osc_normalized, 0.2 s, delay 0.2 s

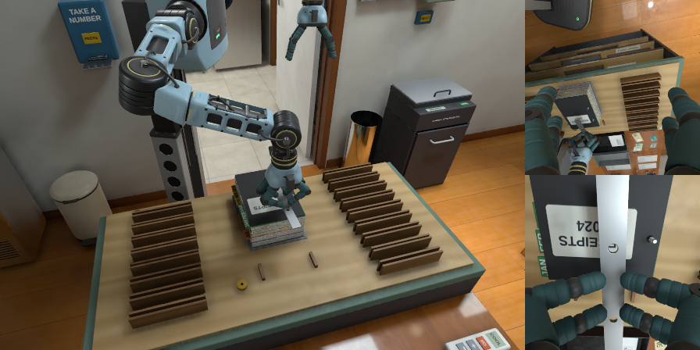R 388 -484 143, 0 0 -100, 89 46 0, 11, tips 19 -13 108, 19 14 108, -19 14 109, -19 -13 108. L 418 -71 372, 5 -22 -97, 97 23 0, 112, tips 19 66 131, 19 -66 131, -19 -66 131, -19 66 131. Base. Camera 449 -1105 768, -14 75 -65, 99 16 -2

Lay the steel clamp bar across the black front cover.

[0.017, 0.219, -0.016, -0.001, 0.002, -0.029, 1.00, 0.000, 0.000, 0.000, 0.000, 0.000, 0.000, 0.000, 0.000, 0.000, 0.000, 0.000, 0.000, 0.003, -0.001, -0.001, 0.000, 0.000, 0.000, -1.00, 0.000, 0.000, 0.000, 0.000, 0.000, 0.000, 0.000, 0.000, 0.000, 0.000, 0.000, 0.000, 0.000, 0.000, 0.000]
